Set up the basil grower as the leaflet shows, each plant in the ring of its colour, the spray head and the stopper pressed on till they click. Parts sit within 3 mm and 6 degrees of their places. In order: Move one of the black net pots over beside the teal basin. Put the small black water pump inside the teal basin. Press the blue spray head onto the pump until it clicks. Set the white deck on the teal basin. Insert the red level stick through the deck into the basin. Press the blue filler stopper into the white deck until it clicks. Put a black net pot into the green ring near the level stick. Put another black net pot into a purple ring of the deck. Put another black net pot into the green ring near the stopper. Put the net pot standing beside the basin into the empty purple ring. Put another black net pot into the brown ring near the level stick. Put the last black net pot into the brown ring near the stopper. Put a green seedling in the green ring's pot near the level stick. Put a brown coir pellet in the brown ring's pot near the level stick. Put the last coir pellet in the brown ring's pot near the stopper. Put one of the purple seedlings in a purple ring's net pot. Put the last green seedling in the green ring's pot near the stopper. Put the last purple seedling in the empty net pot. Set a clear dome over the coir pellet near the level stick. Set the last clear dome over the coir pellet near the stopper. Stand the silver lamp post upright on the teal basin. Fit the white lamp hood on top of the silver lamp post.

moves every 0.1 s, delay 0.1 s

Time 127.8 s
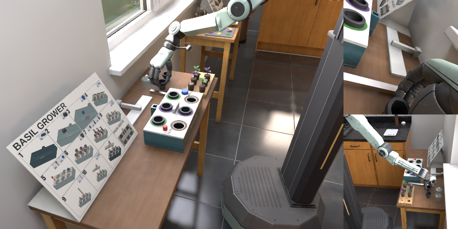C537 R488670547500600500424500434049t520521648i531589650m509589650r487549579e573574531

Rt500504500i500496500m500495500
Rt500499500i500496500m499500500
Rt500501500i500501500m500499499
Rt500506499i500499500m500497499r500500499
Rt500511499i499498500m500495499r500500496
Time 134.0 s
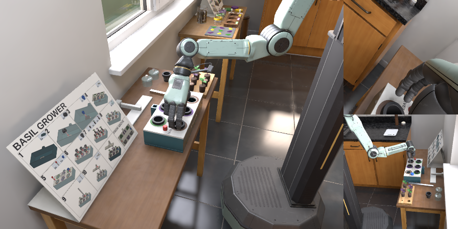C537 R507654446496600498468497405067t519510649i531596650m508596650r487549579e600594491

R495483542500508499500
R495490548500508499500
R495496550500508499500
R494499551501508499500
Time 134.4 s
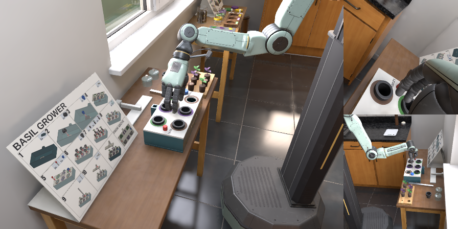C537 R505646466496600498457497410061t519516649i531596650m508596650r487549580e601595495

R494501551501508499500
R494503552501509499500
R494504553501509499500
R494504552501508499500
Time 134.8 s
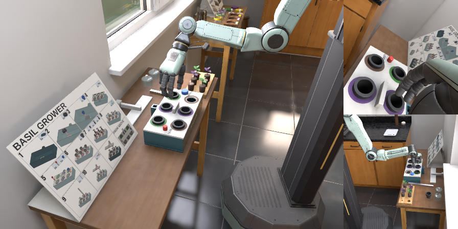C537 R503646489497600499445497416061t519516649i531596650m508596650r487549580e601595500

R494504552501508500500
R494505551501508500500
R494506551501508499500
R494505551501508499500
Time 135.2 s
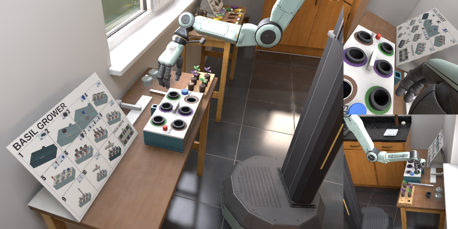C537 R500649512498600499435498424061t519516649i531596650m508596650r487549580e598593507

R495506551501509499500
R495506551501509500500
R494507550501508500500
R494507550501508499500
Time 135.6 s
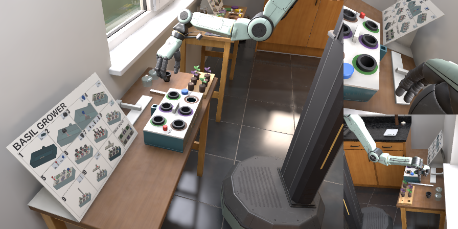C537 R498651535499600499426498433061t519516649i531596650m508596650r487549580e593590516

R494508550501508499500
R494510550501508500500
R495511546501508500500
R496512539501507500500
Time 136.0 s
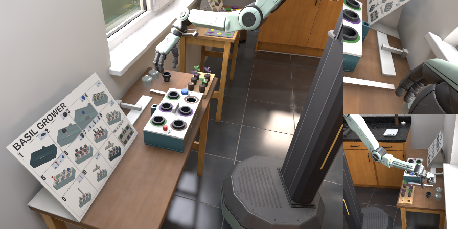C537 R495656558500600499418499443061t519516649i531596650m508596650r487549580e586583527

R497513527501505500500
R499513513501503500500
R499510504
hold
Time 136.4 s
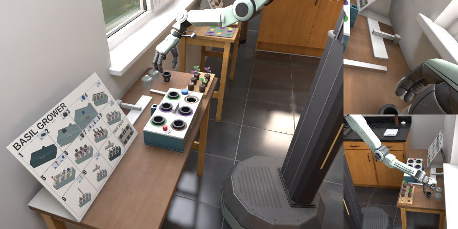C537 R495662568501600499414500448061t519516649i531596650m508596650r487549580e580576536

hold
R501500499501500500500
hold
hold
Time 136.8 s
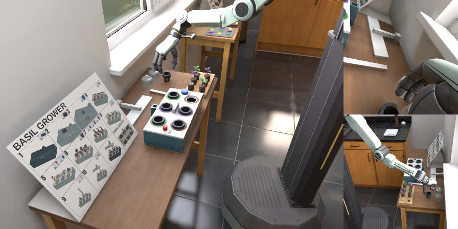C537 R495662568500600500414500449061t519516649i531596650m508596650r487549580e580576536

R499506499
R498516499
R498519500
R499516500
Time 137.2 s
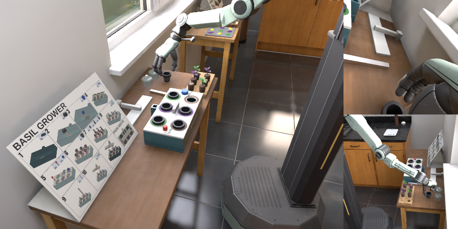C537 R494667567500600500414500449061t519516649i531596650m508596650r487549580e579575537

R500509500
R501503500
hold
hold
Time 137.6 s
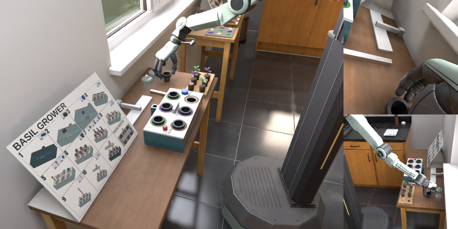C537 R494670568500600500414500449061t519516649i531596650m508596650r487549580e575571540

hold
Rt500503500i500496500m500496500
Rt500505500i500495500m500495500
Ri500495500m500495500
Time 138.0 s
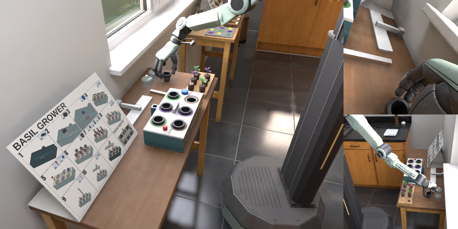C537 R494670568500600500414500449058t520517649i531595650m508594650r487549580e576571540

Rt500504500i500495500m500495500
Rt500504500i500495500m500495500
Ri500495500m500495500
Rt500504500i500495500m500495500
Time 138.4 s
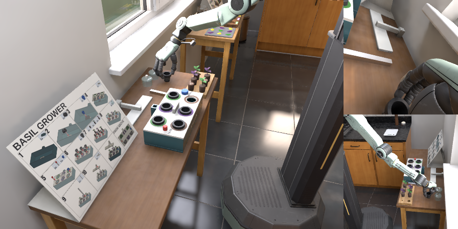C537 R494670568500600500414500449046t520522649i531588650m508588650r487549580e576571540

Rt500499500i500495500m501500500
Rt499500500i500499500m500499500
Rt500505499i499499499m500498499r500500499
Rt501510499i499498499m500496499r500500497
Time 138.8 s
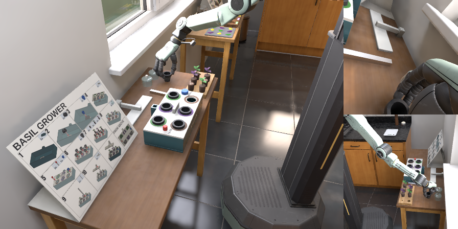C537 R494670568500600500414500449045t519521649i531585650m508586650r487549580e576571540

Rt501512498i499496499m500495498r500500496
R500495499
R501486496i500494500m500494499r500500497
R502482492500499500500i500494499r500500497
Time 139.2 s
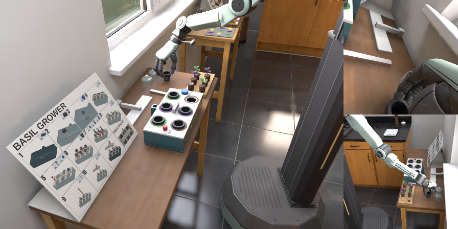C537 R494668567500600500414500449042t520524648i531585650m508586649r487549576e576572539

R505482487r500500497
R507482483500498500500i499495499r500501497
R508483480r500501497
R509483475500498500500
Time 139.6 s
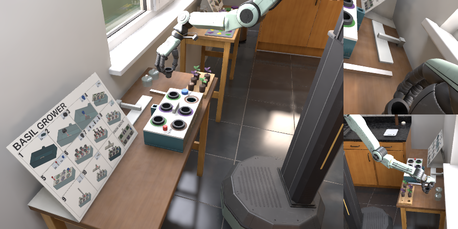C537 R496660561500600501415500447042t519524648i531584650m508585650r487549572e584581531

R512483468499498500500r500501497
R514482463499498500500
R515483459499497499500
R516484456499497499500r500501498
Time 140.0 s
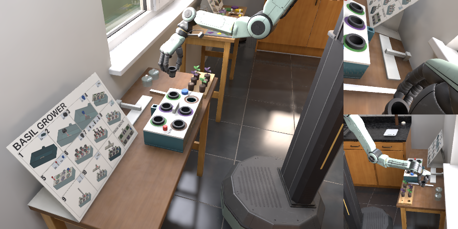C537 R501653549499600501417500445042t519524648i531585650m508585650r487550569e594589520

R517485454499497500500
R517486454500497500500
R517487455500497499500
R517489454499497499500
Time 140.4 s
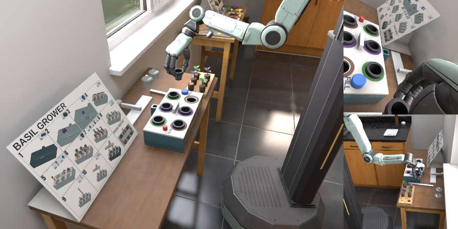C537 R509645526500600501419500441042t519524648i531584650m508585650r487551567e605595509

R517490453499497500500
R517492453499497500500
R518496454499497500500
R517502457499497499500
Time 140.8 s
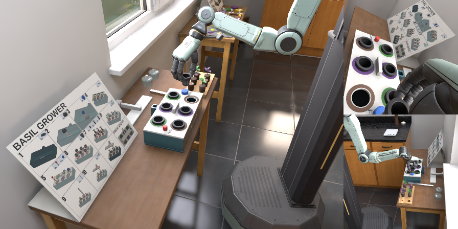C537 R517641505500600501422501437042t519524648i531584650m508585650r487551567e616598500

R513509465499497499500
R508514476
R504516488499499500500
R502513497
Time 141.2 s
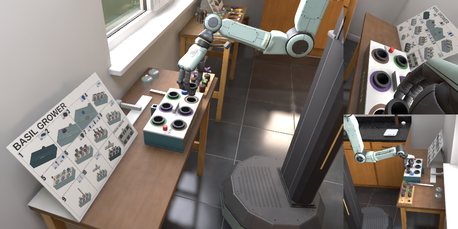C537 R522645492501600501424501435042t519524648i531585650m508585650r487551567e624599496

R500505500
hold
hold
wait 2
R499507500499498502500
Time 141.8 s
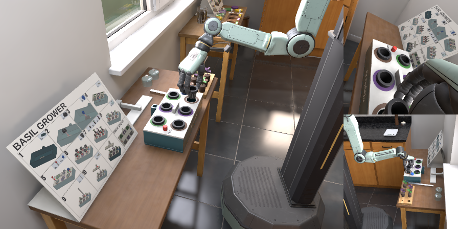C537 R522648491500600501424501434042t519524648i531584650m508585650r487551567e625599496

R499515499499497504500
R500518500
R500517500
R500513500
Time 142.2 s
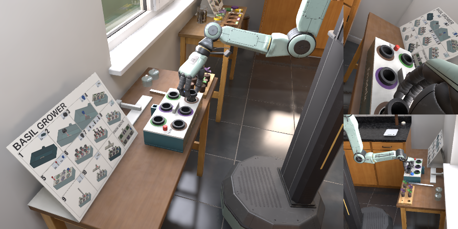C537 R522653491497600500426498432042t519524648i531584650m508585650r487551567e626599496

R500508500
R500504500
hold
hold
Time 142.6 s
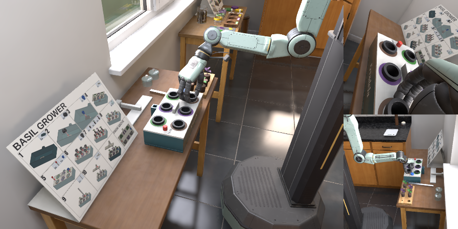C537 R522657491497600500426498433042t520524648i531584650m508585650r487551567e626599496

Rt501505500i500498500m500497499
Rt501500500i500499500m500499500
Rt500499500i500501500m500501500
hold
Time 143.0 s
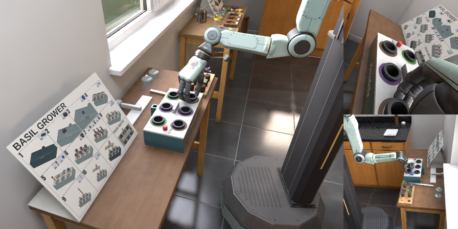C537 R522657491497600500426498433043t520523648i531585650m508586650r487551567e626599496

Rt500499500i500501500m500501500
Ri500501500m500501500
Rt500494500i500505500m500505500r500500501
Rt500490500i499512499m500511499r500498506
Rt500488500i500509499m500509499r500497509
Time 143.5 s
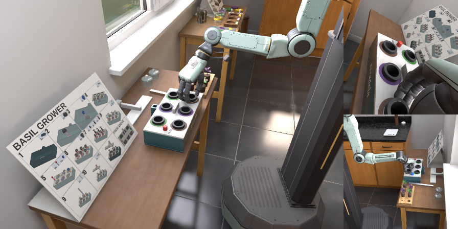C537 R522657491497600500426498433050t520521648i531589650m508590650r487551567e626599496

Rt500490500i500505500m500505500r500498509
Rr500499506
Rm500499500r500500504
R500497500t500499500i500499500
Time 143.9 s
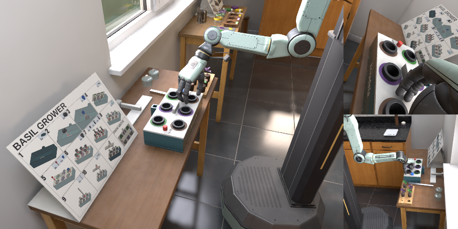C537 R522657491497600500426498433068t519510648i531597650m508597650r487548578e626599496

R500490500t500500501
R500487500t500504500
R500488500t500506500
R500492500t500506500
